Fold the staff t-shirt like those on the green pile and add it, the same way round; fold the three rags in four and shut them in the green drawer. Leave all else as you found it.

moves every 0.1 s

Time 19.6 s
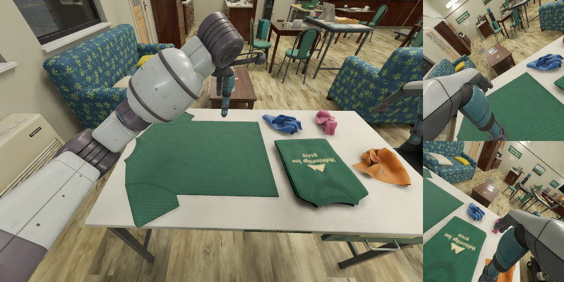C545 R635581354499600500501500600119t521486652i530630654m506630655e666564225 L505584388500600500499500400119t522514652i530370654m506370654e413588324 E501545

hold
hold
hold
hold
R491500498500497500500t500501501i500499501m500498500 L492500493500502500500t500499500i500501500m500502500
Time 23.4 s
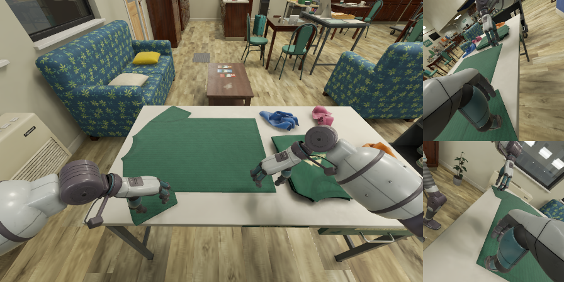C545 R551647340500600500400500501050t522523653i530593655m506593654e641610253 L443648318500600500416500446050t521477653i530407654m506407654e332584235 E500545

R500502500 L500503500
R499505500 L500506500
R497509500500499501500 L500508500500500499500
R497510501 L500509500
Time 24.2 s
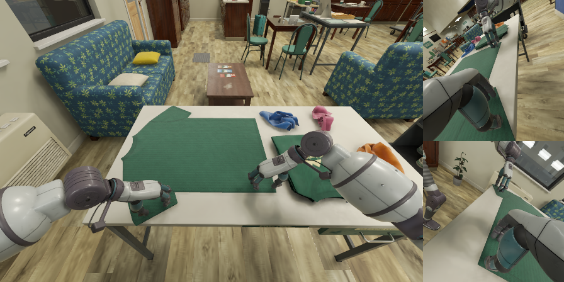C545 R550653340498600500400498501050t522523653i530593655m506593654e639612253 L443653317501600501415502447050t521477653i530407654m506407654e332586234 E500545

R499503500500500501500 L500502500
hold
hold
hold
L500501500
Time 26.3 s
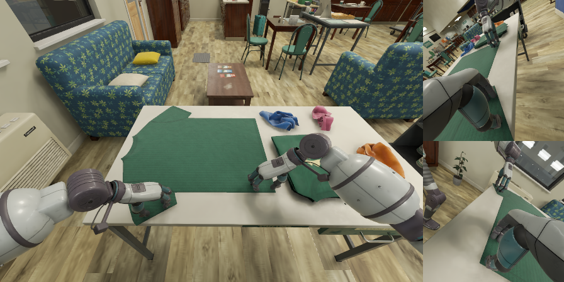C545 R549655341498600500400498501044t521525653i530589655m506590654e639613252 L443656318501600501415502447046t521476653i530410654m506410654e333587234 E500545

Rt500504500i500495500m500495500 Lt501496500i500504500m500505500
Ri500495500m500495500 Li500504500
Rt500504500i500495500m500495500 L500502501i500504500m500505500
Rt500504500i500495500m500495500 Lt501496500i500504500m500505500
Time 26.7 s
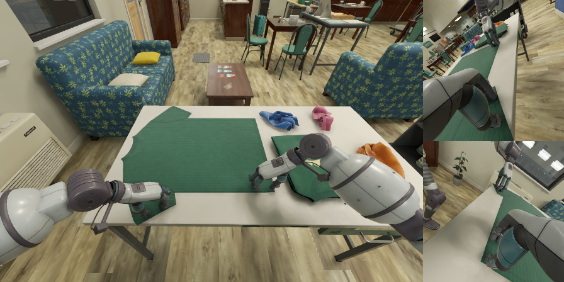C545 R549655341498600500400498501036t521527653i530584655m506584654e639613252 L443656318501600501415502447039t521473653i530414654m506414654e333587234 E500545

Rt500504500i500494500m500495500 L500503500i500504500
Rt500505500i500494500m500495500 Lt500496500i500504500m500505500
Ri500494500m500495500 Li500504500m500505500
Rt501505500i500494500m500495500 Lt500496500i500504500m500505500
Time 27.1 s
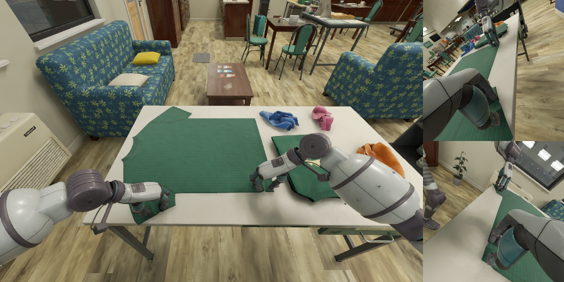C545 R549655341498600500400498501026t521531653i529578655m506579654e639613252 L443656318501600501415502447031t521471653i530418654m506420654e333587234 E500545

Rt501505500i500493500m500495500 Lt501496500i500504500m500505500
Rt501505500i500493499m500495500 Lt501496500i500504500m500505500
Rt500505500i500492499m500495500 Lt501496500i500505500m500505500
Rt500506500i500493499m500495500 Lt500496500i500505500m500505500
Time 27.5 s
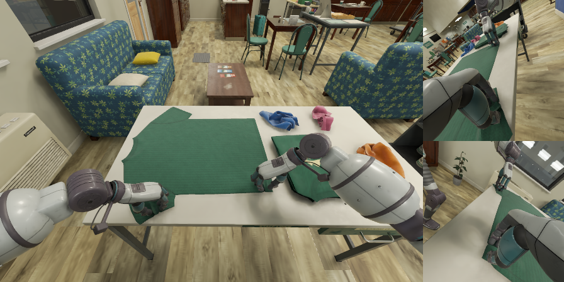C545 R549655341498600500400498501016t521535653i529571655m506573655e639613252 L443656318502600501415502447023t521467653i529423655m506425655e333587234 E500545

Rt500506500i500494500m500495500 Lt500496500i500505500m500506499
Rt501506500i500494500m500495500 Lt500495500i500505500m500506499
Rt501506500i500494500m500494500 Li500505500m500506499
Rt501507500i500494499m500494500 Lt501495500i500505500m500505500
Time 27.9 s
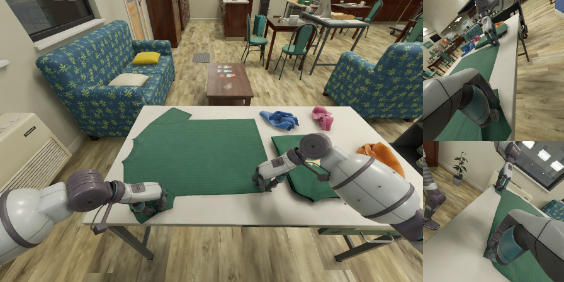C545 R549655341498600500400498501005t521540654i530565656m506568655e639613252 L443656318502600501415502447013t521463653i529429655m506430655e333587234 E500545

Rt500507499m500493499 Lt501495500i500505500m500505500
Rt501507498i500494498m500497498 Li500506500m500505500
Rt502516495i500489496m500494497 L500503500t500495500i500506499m500506499
Rt503524491i499483493m501492495 Lt500495500i500506499m500501499
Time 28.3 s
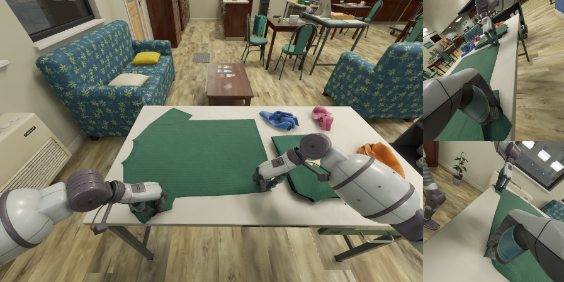C545 R549655341498600500400498501000t521543653i530562655m506565655e639613252 L444656318502600501415503447003t522458653i529435655m506434655e333587234 E500545

Rt503527490i498481492m501490495 Lt500495500i500505499
Ri498482492 Lt500494500
Lt501491498i500506498m500505499
Ri496490495 Lt502481494i500512495m500509497
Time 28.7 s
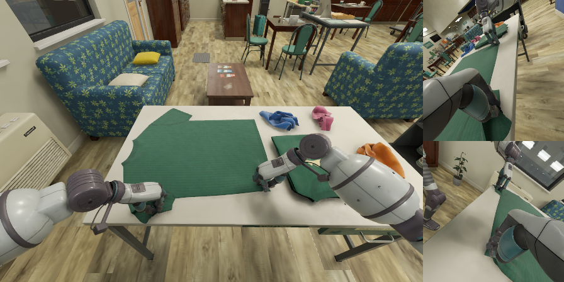C545 R549655341498600500400498501000t520548652i532555652m506563654e639613252 L444656318502600501415502447001t521456654i530436655m506433655e333587234 E500545

Lt503474489i499518492m501512495
Lt503474490
Li498519492
R500503501
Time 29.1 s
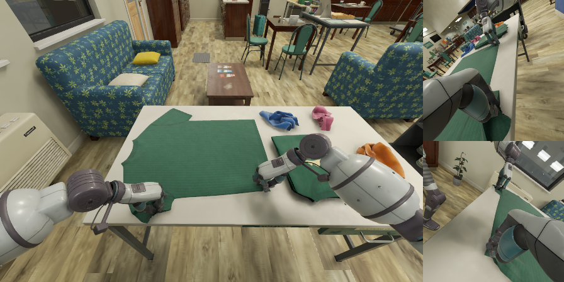C545 R549655340498600500400498500000t520548652i533555652m506563654e639613252 L444656317502600501415502447000t520455653i528436655m506438654e333587234 E500545

hold
hold
hold
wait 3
R501501502499500499500 L499498503499500501500
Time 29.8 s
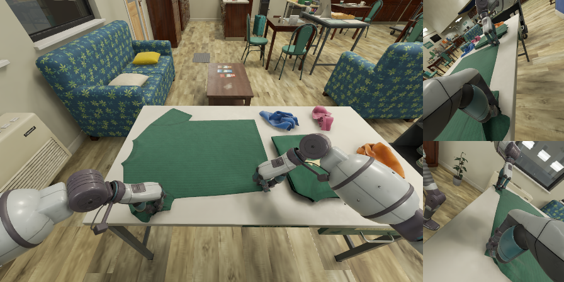C545 R549655341498600500400498500000t520548652i533555652m506563654e638613252 L444656318502600501415502447000t519455653i525436655m506438653e333587234 E500545

R501499503498500499500 L499493506498500501500
R501496505497500499500 L499487510
R500493506497500499500 L500482512498500500500
R500491507497501499500 L500481512497501501500m500507497
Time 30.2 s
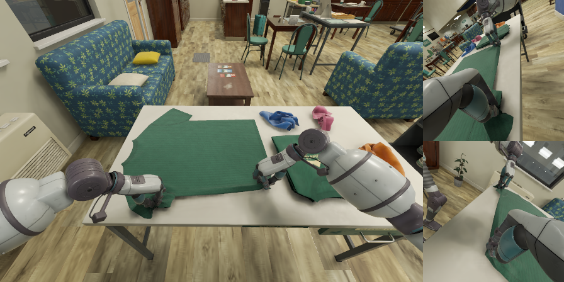C545 R549653342499600496400499500000t520548652i533555652m506563654e637613255 L443650321501600498415500447000t519455653i525436655m506439653e333587237 E500545

R500491507496501499500 L500481514497501501500
R500492507496500499500 L500482515497501501500
R500492508496500499500 L500483516497501501500
R501493509495500500500 L501483517496501500500
